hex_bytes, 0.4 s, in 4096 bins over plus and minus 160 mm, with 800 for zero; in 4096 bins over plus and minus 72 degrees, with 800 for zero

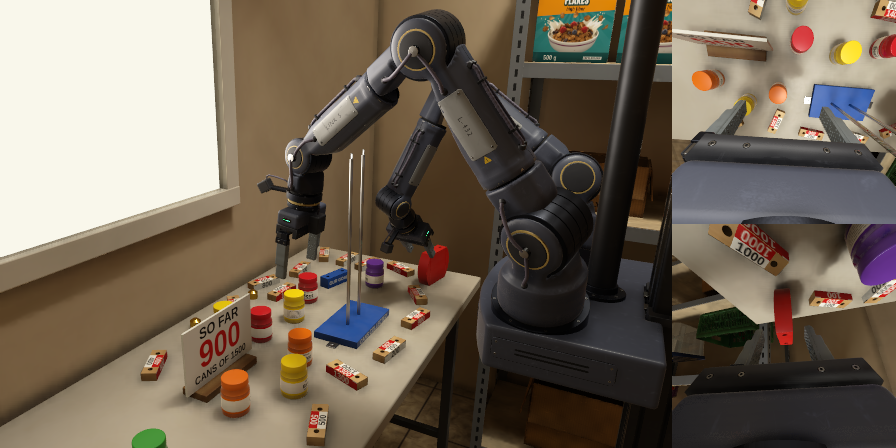R 239 511 1401, 42 74 52, -78 1 62, 58. L -73 405 1028, -11 99 5, 46 0 89, 107. Base. Camera 626, 0 30 95, 100 -1 0

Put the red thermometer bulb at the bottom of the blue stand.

80B7FD90580080080078B800800800800800800070800800800
